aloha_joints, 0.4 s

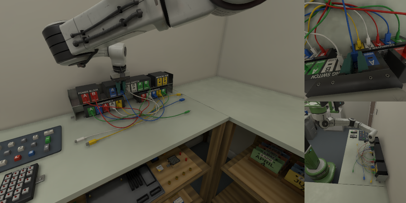R joints -46 74 93 78 -69 -74 -34, 904 28 125, 19 0 -98, 0 100 0, 19. Torso joints 550. Base. Camera 166 245 419, 78 -44 -45, -51 -86 -3
[-0.802, 1.298, 1.632, 1.361, -1.206, -1.297, -0.601, 0.20, 0.550, 0.000, 0.000, 0.000]

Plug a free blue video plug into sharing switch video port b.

[-0.814, 1.296, 1.633, 1.381, -1.193, -1.287, -0.619, 0.36, 0.550, 0.000, 0.000, 0.000]
